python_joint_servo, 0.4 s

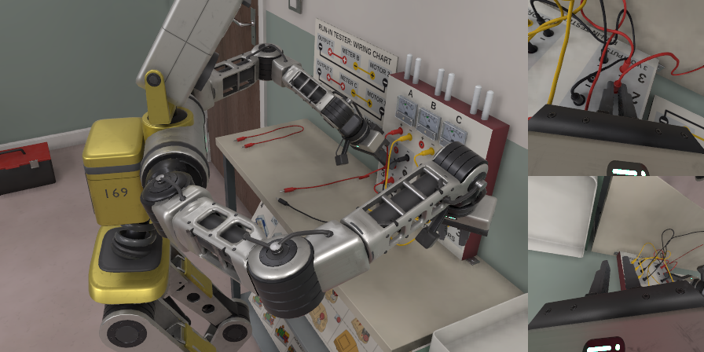R joints 107 62 -91 86 110 -80 -27, 521 -300 235, 29 37 -88, -79 61 0, 23. L joints 97 39 -103 105 50 -66 101, 571 145 119, 69 1 -73, -28 93 -26, 10. Torso joints 341. Base. Camera 111 -972 798, 10 85 -52, 99 -13 -1
right.servo_j([1.870, 1.077, -1.583, 1.495, 1.915, -1.394, -0.471])
right.gripper.move(0.023)
left.servo_j([1.689, 0.676, -1.802, 1.832, 0.868, -1.157, 1.762])
left.gripper.move(0.010)
torso.move(0.341)
base.move(0.000, 0.000, 0.000)

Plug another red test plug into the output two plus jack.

right.servo_j([1.826, 1.090, -1.550, 1.640, 1.947, -1.345, -0.475])
left.servo_j([1.687, 0.678, -1.798, 1.826, 0.860, -1.158, 1.762])
left.gripper.move(0.023)
